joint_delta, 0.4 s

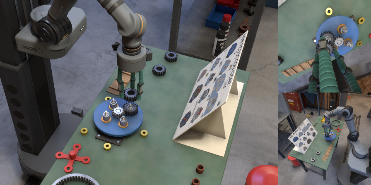R joints 49 -37 21 105 -17 63 -42, 501 -193 124, 1 0 -100, 20 -98 0, 55. Torso joints 752. Base. Camera 854 -1175 1135, -22 68 -70, 94 34 3

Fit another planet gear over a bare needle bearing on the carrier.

R592517484538501478321491 B500500500
